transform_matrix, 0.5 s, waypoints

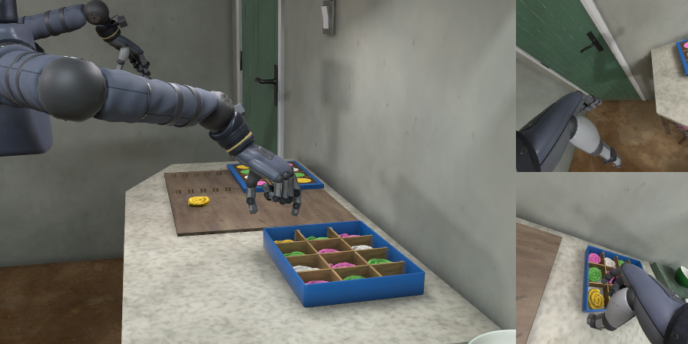R 533 -392 83, 6 9 -99, 86 -51 0, 44, tips 15 7 124, 15 87 125, 6 44 74, -10 41 66, -21 39 59. L 380 479 265, 0 0 -100, -88 -48 0, 96, tips 15 12 123, 21 -106 124, 4 -106 125, -13 -107 122, -28 -104 102. Base. Camera 148 -1454 436, 31 92 -24, 95 -32 0
right matrix: 0.504 0.862 0.057 0.533 0.857 -0.507 0.091 -0.392 0.107 0.003 -0.994 0.083; gripper: 0.044; thumb: 0.015 0.007 0.124; index: 0.015 0.087 0.125; middle: 0.006 0.044 0.074; ring: -0.010 0.041 0.066; little: -0.021 0.039 0.059
left matrix: 0.479 -0.878 -0.002 0.380 -0.878 -0.479 -0.003 0.479 0.002 0.003 -1.000 0.265; gripper: 0.096; thumb: 0.015 0.012 0.123; index: 0.021 -0.106 0.124; middle: 0.004 -0.106 0.125; ring: -0.013 -0.107 0.122; little: -0.028 -0.104 0.102
base: 0.000 0.000 0.000

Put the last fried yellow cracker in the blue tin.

right matrix: 0.493 0.870 0.017 0.482 0.869 -0.494 0.037 -0.197 0.041 -0.003 -0.999 0.082; thumb: 0.015 0.006 0.124; index: 0.015 0.088 0.125
left matrix: 0.479 -0.878 -0.001 0.380 -0.878 -0.479 -0.004 0.479 0.003 0.003 -1.000 0.265
